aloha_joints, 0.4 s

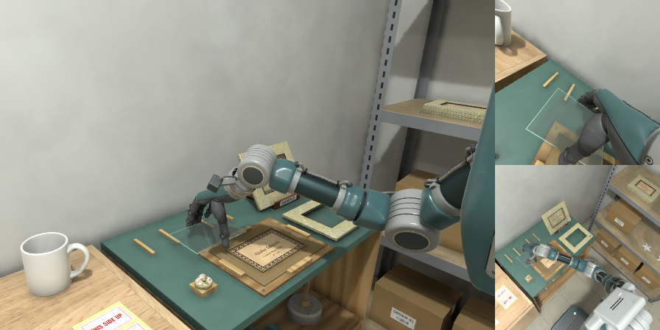R joints 32 18 -32 87 16 -68 31, 638 -80 823, 4 9 -100, 100 3 5, 96, tips 15 -14 122, 21 101 125, 4 100 125, -13 105 122, -28 94 108. Torso joints 711. Base. Camera 55 447 1273, 63 -70 -34, -73 -68 5
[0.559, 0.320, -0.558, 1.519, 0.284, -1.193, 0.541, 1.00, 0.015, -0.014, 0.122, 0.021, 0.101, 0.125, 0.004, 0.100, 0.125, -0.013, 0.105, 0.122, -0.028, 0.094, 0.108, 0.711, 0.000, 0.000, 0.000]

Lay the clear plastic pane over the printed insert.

[0.310, 0.541, -0.412, 1.809, 0.457, -1.167, 0.535, 0.89, 0.015, -0.013, 0.123, 0.021, 0.099, 0.125, 0.004, 0.099, 0.125, -0.013, 0.105, 0.122, -0.028, 0.095, 0.107, 0.711, 0.000, 0.000, 0.000]
